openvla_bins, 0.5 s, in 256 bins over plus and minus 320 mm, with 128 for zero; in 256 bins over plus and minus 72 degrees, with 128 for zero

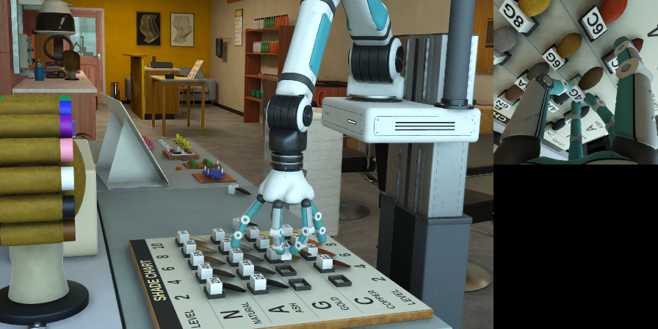R 72 154 1172, -2 98 19, 25 19 -95, 27, tips 0 -21 145, 89 -29 146, 12 18 146, -12 18 145, -89 -29 145. Base. Camera 433, 2 -98 -18

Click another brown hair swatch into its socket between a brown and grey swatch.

129 132 126 128 126 128 19 128 125 130 128 128 128 130 130 130 127 130 130 128 128 128 128 128 128
